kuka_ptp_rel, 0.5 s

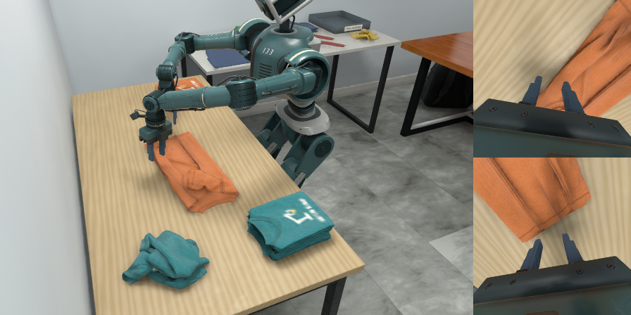R joints 84 28 -90 93 -98 84 -14, 490 -92 856, 7 2 -100, 98 -20 6, 40. L joints 99 24 -112 70 -79 71 -15, 585 152 868, 9 -2 -100, -85 -53 -7, 40. Torso joints 332. Base. Camera 710 1276 1619, -29 -77 -57, -93 36 0

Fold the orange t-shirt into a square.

R: PTP_REL {A1 -0.44, A2 3.37, A3 -0.21, A4 11.05, A5 -6.47, A6 0.16, A7 27.02}
L: PTP_REL {A1 0.87, A2 -6.91, A3 -0.76, A4 -0.69, A5 -2.25, A6 -1.77, A7 24.99}
